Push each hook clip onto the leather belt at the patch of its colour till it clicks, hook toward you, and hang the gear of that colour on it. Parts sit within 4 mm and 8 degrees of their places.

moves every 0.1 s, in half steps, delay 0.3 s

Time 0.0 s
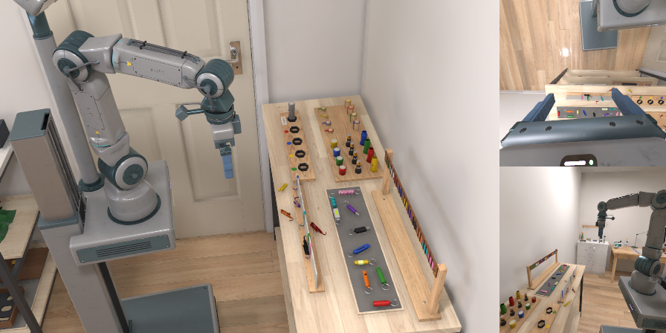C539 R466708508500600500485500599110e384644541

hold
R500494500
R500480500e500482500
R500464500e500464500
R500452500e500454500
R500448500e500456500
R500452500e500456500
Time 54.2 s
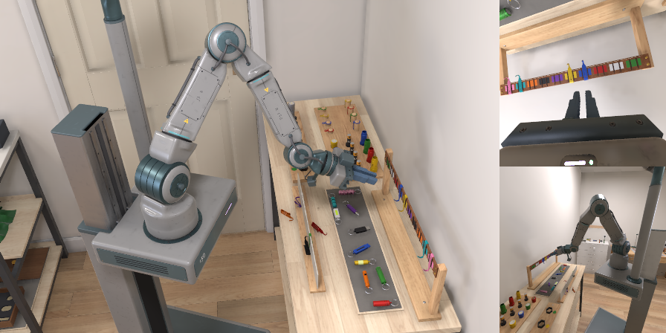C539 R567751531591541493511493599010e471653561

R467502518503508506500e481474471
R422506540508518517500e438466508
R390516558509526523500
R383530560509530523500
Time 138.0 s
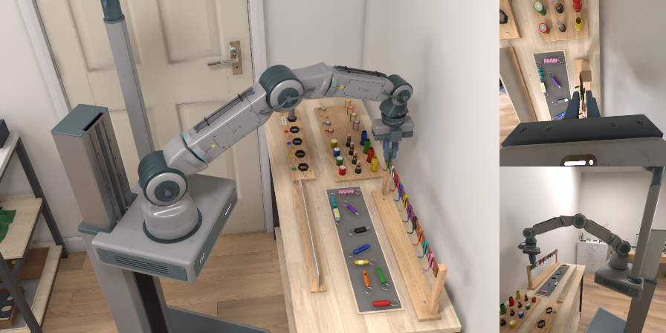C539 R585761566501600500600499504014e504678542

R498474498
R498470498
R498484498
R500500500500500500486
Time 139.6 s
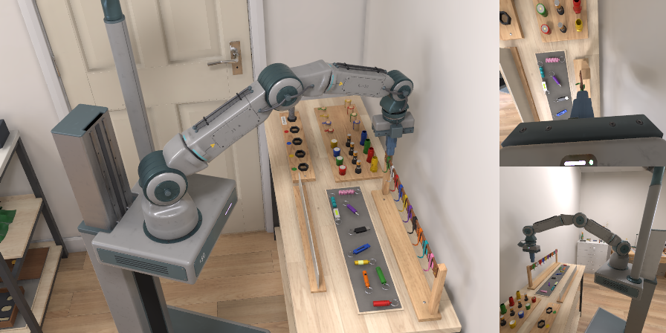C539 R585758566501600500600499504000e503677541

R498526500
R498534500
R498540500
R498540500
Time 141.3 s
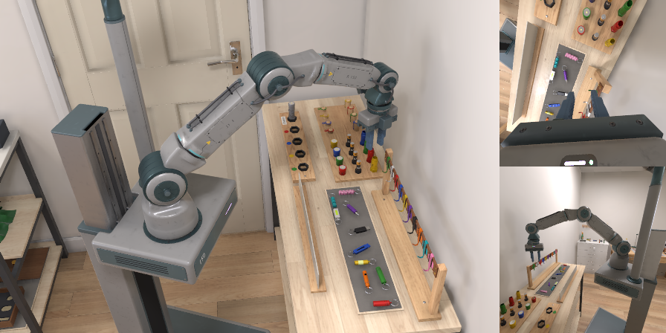C539 R572754572497600500579502561031e497666538

R469610518503444504500
R469610518504446502500
R472606517504448502500
R476592515504456502500
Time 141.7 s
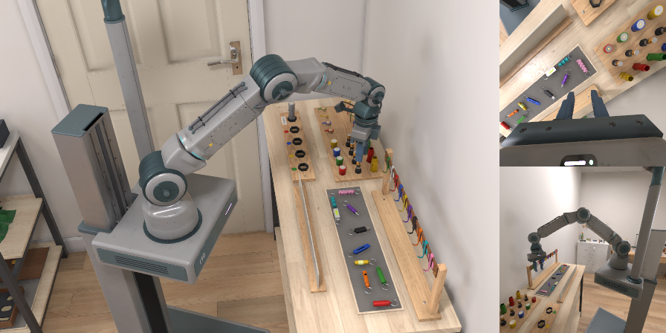C539 R565770576494600500545503589031e500669538

R482570512504466502500
R489540507502480500500
hold
R498500500500500500500
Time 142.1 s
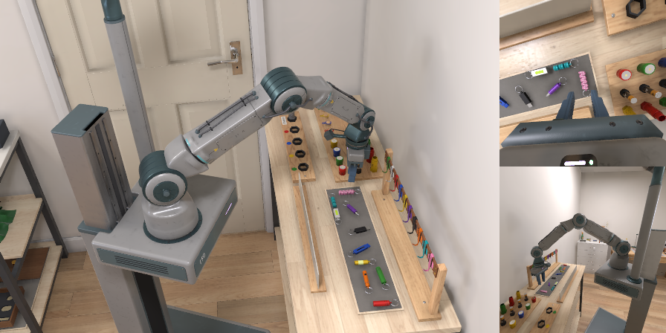C539 R559791580492600500510501599031e505679540

R500498498
hold
hold
hold
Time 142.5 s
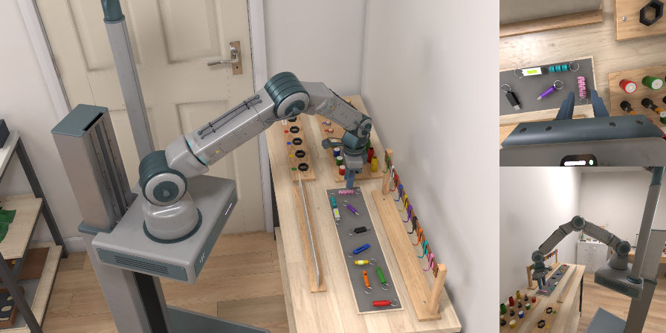C539 R557796580491600500502500600031e507682540

R498522500
R496542501500498500500
R496552501
R498540500
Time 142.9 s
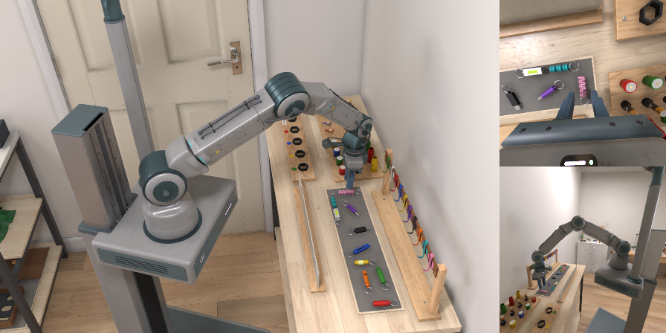C539 R558797580492600500502500600031e507683540

R498524498
hold
hold
R500500500500500500469
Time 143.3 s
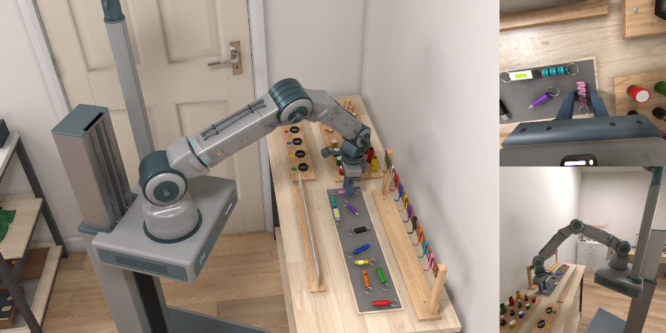C539 R557806580491600500501500600031e509688542

hold
hold
hold
hold
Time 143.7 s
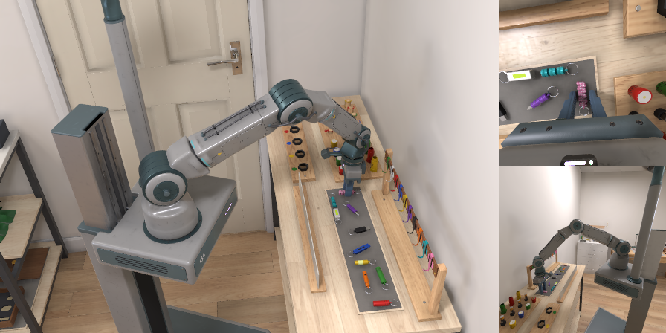C539 R557806580491600500501500600016e509688542

hold
R501472492500500498500
R503446480501500494500
R510442441501500480500e475424462
R514460403500500466500e466414453
R519470379501500458500
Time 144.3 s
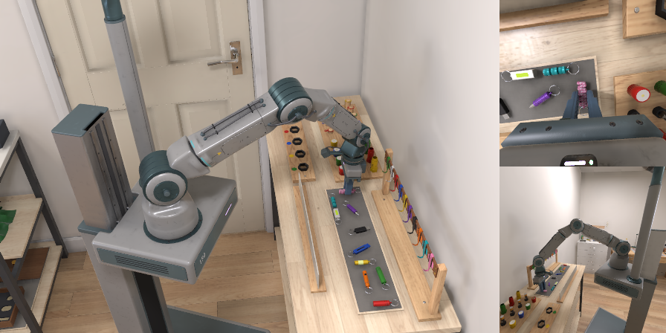C539 R557801579493600500501500600016e507684540

R520470376501498458500
R520470376501498458500
R520472376502498456500
R520474376502500456500
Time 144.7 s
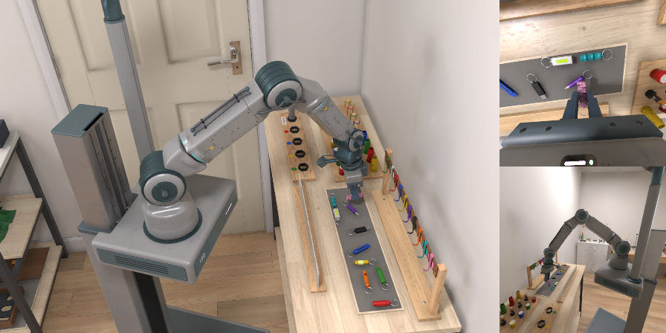C539 R561793556520598501500499600016e499667532

R520472378502500456500
R522474376500500456500
R522474374500500454500
R520476372500500454500
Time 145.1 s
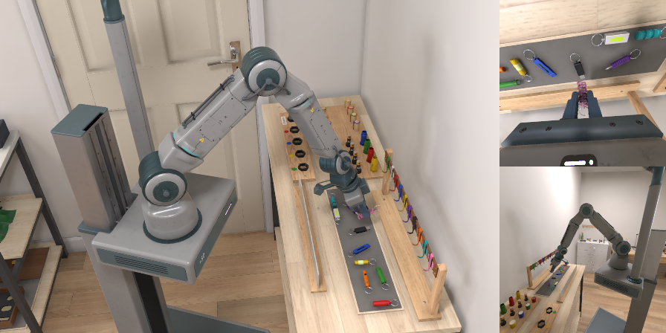C539 R564789533546589502499498600016e493660533

R520478372500500454500
R520480372500500454500
R519480371502500454500
R517480371502498454500e551564416
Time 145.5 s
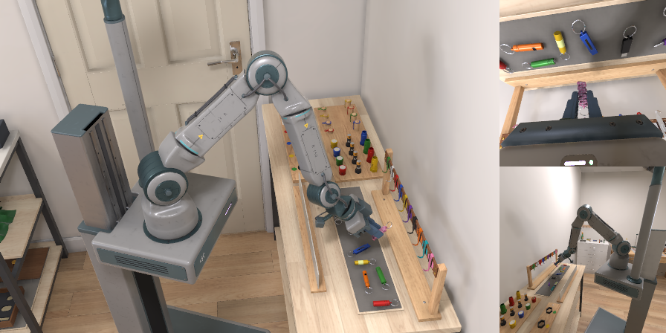C539 R568783504574567502498499600016e497665534

R516480375502498456500e545568413
R514482393501500460500e535564418
R509484412500500468500e523552430
R504490450500500482500e511530459
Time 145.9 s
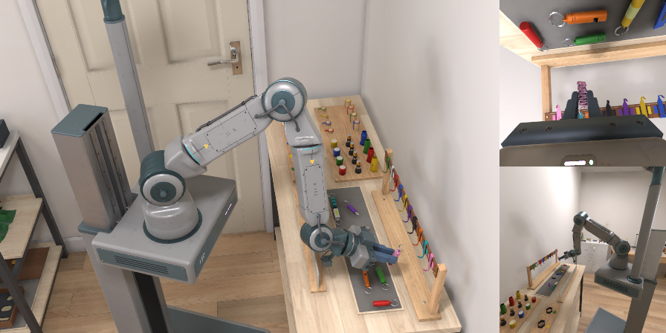C539 R572779477591540503497500600016e507677518

hold
R500498502
hold
hold
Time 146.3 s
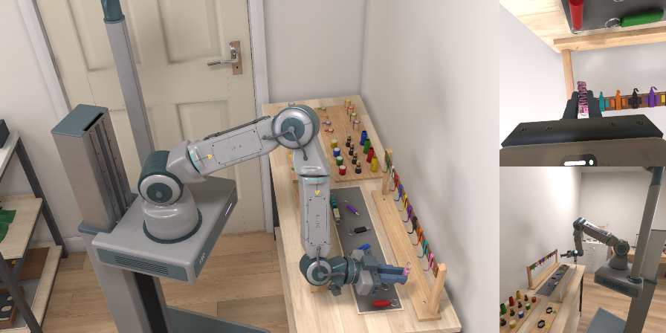C539 R573777465596526503497500600016e510684508

R500500500500500498500
R510506501
R526520501
R538526503
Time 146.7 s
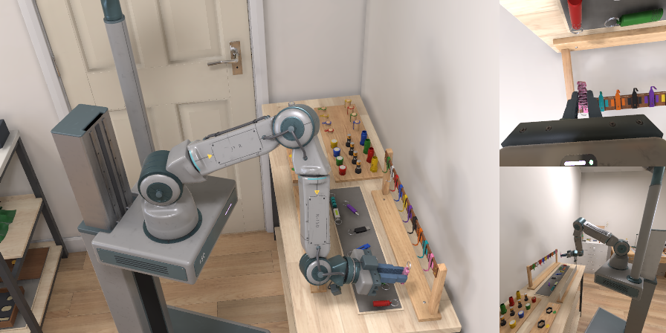C539 R572776466596526503497500600016e510684508

R542526503
R538518503
R534510500
R524506501
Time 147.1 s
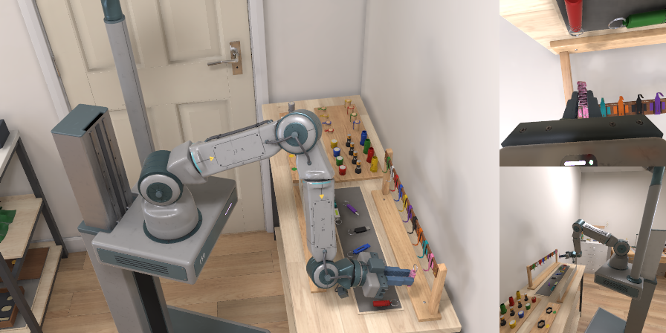C539 R579781466597526503496500600016e512689508

R512506502
R502512500
R500516500
R500514500
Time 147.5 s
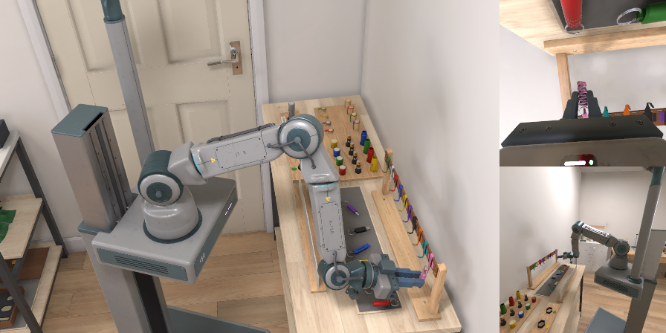C539 R584783466597526503497500600016e513692508

hold
hold
hold
R500502500
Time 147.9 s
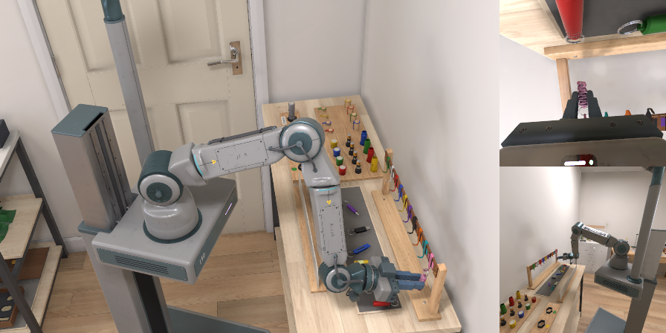C539 R585785466597526503497500600016e514694507

R500504500
hold
hold
R500504500500500502513
hold
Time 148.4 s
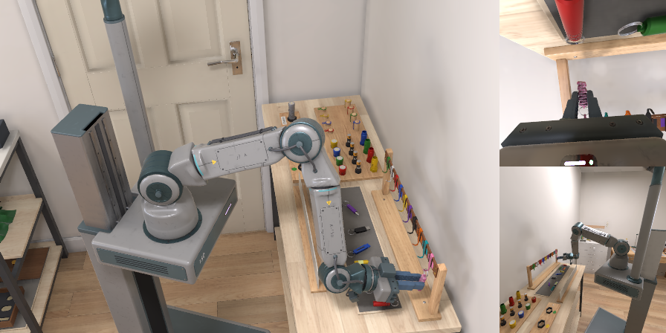C539 R585786466597525503497500600016e514694507

hold
hold
R494496499
R472490498
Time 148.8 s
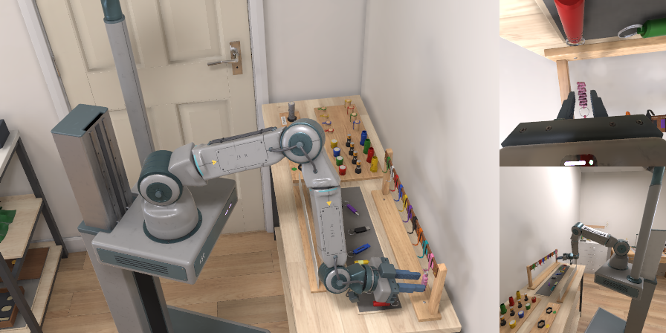C539 R585786467597526503497500600029e514694507

R452484498499500504500e491474505
R448492497499500522500e486456516
R458504499501500542500e479442525
R468516500501500555500
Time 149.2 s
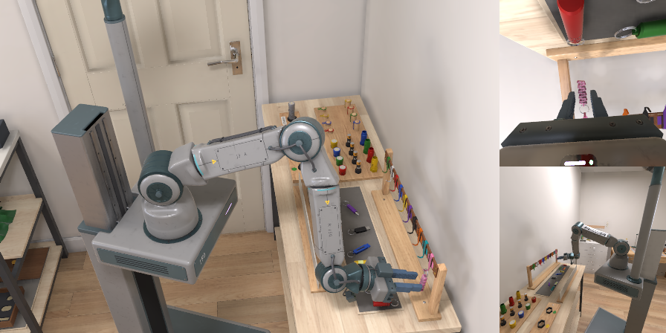C539 R579784466596527503497500600029e513691508

R474522499501502559500
R478522499501502559500
R480522499499502558500
R480522497499502558500e484472498
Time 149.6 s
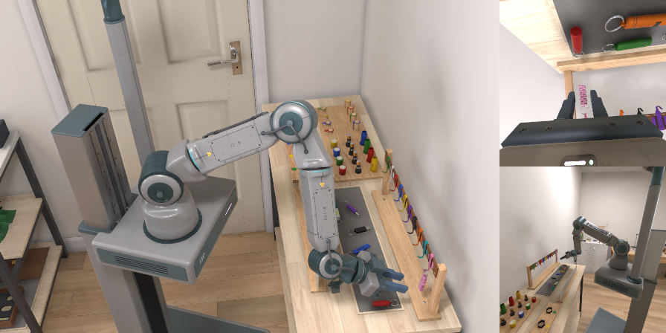C539 R573786466584554503497498600029e510682511

R480520495499502556500e498494512
R480518495499502556500e513522538
R478518499499502558500e525546554
R476520499498502560500e531566554
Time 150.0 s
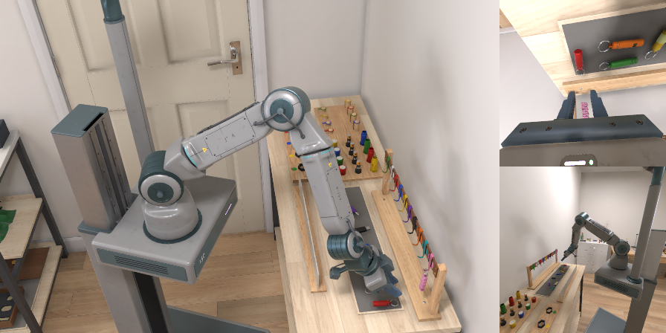C539 R568791466552585502500497600029e505674513

R474518497498502560500
R474516497497504554500
R478510497496504546500
R486506498498502528500
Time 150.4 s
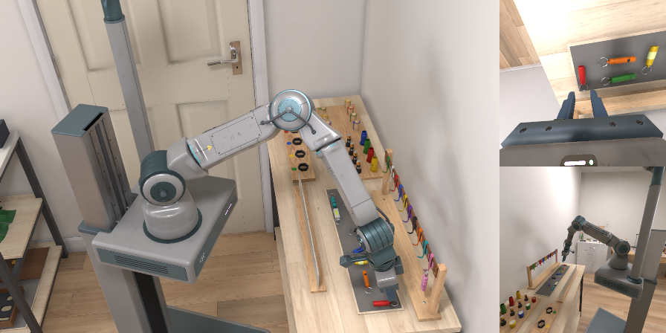C539 R564795466513599502502498600029e511686523

R494502499500500512500
hold
hold
hold
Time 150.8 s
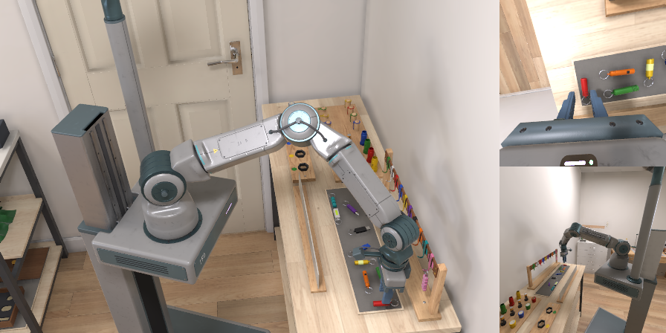C539 R561796465491600500503500600029e514695524

hold
hold
hold
hold
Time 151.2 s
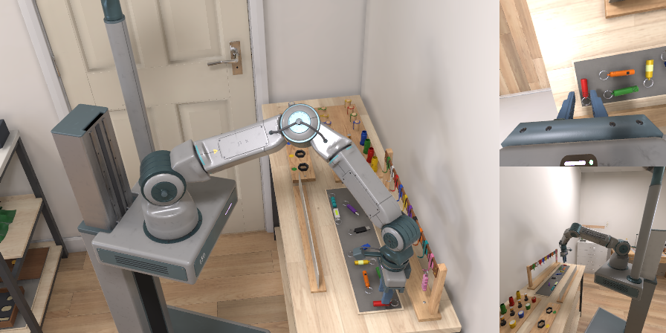C539 R561796465491600500503500600029e514695524

R499522504
R497544508500502500500
R497552508
R498542504
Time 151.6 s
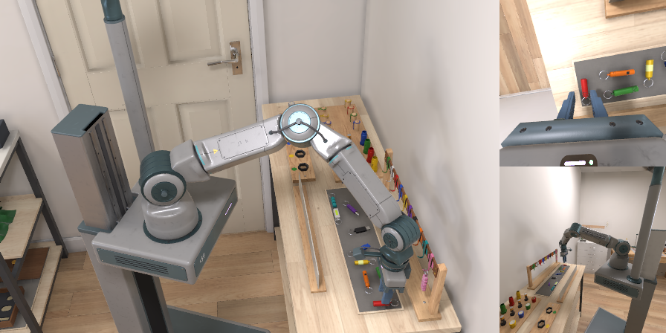C539 R561797466491600500503500600029e515696524

R500524500
hold
hold
R500498500500500500471
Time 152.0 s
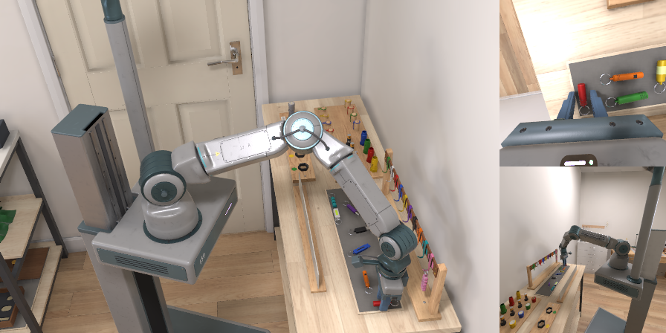C539 R560806467491600500504500600029e516701524

R500500500
hold
hold
hold
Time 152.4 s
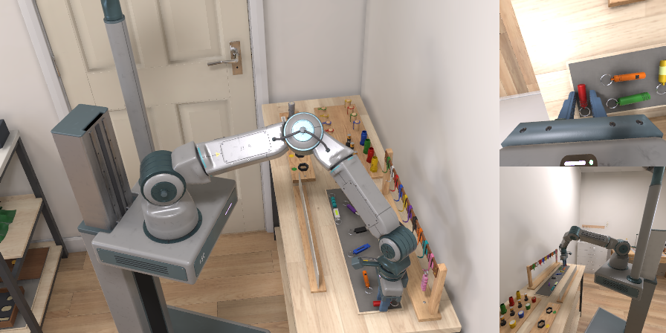C539 R560806467491600500504500600014e516701524

hold
R499472506499500496500
R501446520500498488500
R508440562502498470500
R513458602502498452500
R516466623501496444500
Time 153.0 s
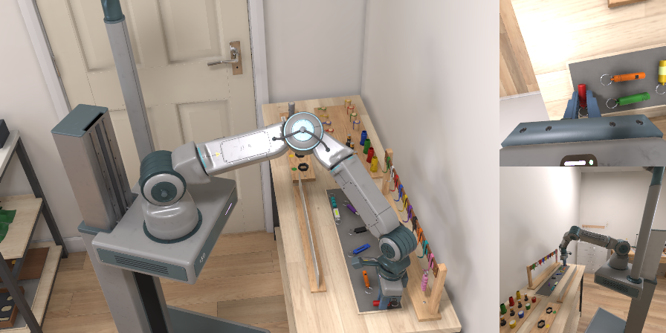C539 R561803467493600500504500600014e514696526

R515468621501496442500e435382502
R511470602502498450500
R504476581501500462500e464452514
R505482573500498468500e478496574
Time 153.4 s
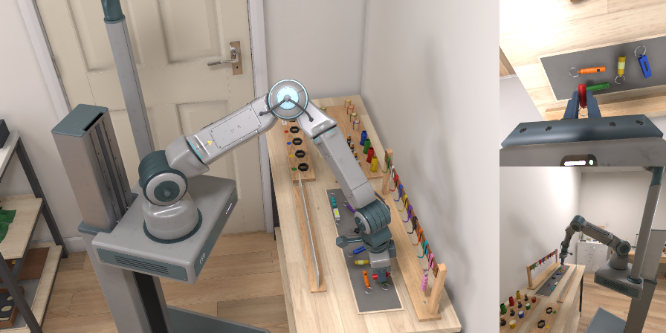C539 R564794488527596501501498600014e503673534

R508482578501498464500e480522610
R513474590502498454500e469536633
R513466602501500448500e457548644
R513462617499500441500
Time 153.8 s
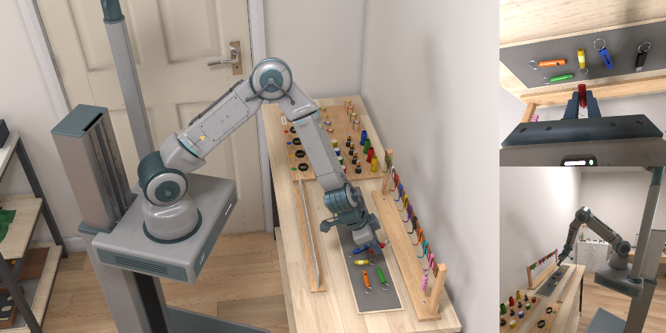C539 R565789505552585502500498600014e497668545

R513460621500500439500
R508462608499500443500e434576625
R507468590500500452500
R503480555500500470500
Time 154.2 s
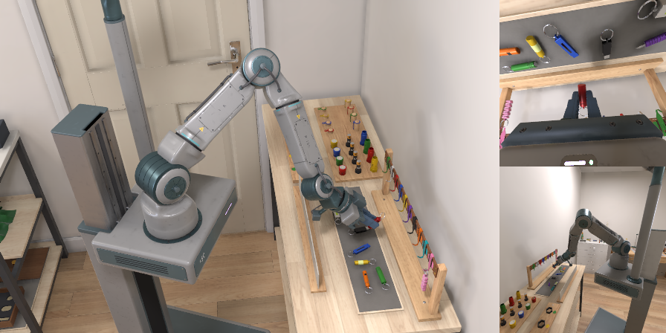C539 R568782528580560503498498600014e486679574

hold
hold
hold
R520512501500498500500
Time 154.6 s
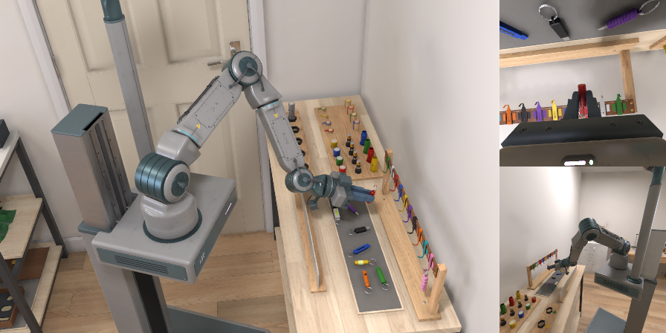C539 R569777543593536502497500600014e477688587

R540520501
R550524500
R544520502
R538512501
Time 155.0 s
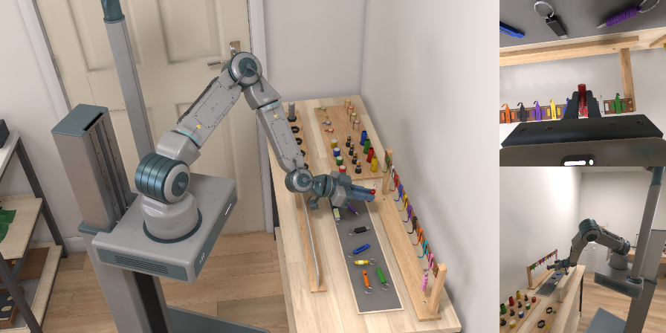C539 R571778543593536503497500600014e480691586

R532506500e513514494
R520506501
R506510501
R500514500
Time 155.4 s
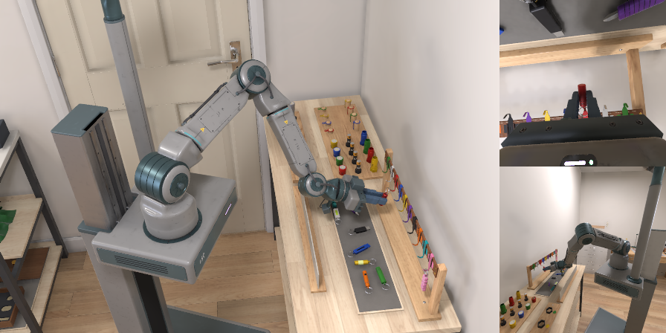C539 R579782543593536503497500600014e484694584

R498516500
R500510500
hold
hold
